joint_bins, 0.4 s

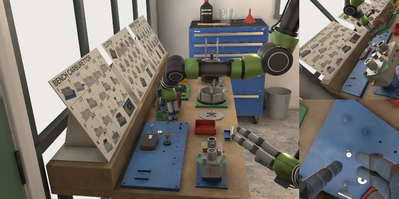R joints 5 12 80 -35 -72 -117, 570 -321 49, 0 0 -100, -46 89 0, 17, tips 0 -18 146, 12 16 146, -12 17 146. L joints 31 -19 101 59 -108 -63, 380 136 163, 56 -83 6, -51 -40 -76, 126, tips 0 75 145, 12 -74 147, -12 -74 147. Torso joints 776. Base. Camera 622 869 608, 1 -93 -37, -100 1 -6

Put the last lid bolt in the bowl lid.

128 129 114 125 138 136 34 128 128 128 128 128 128 128 128 128 128 128 128 128 128 128 255 128 128 128 128 128 128 128 128 128 128 128 128 128
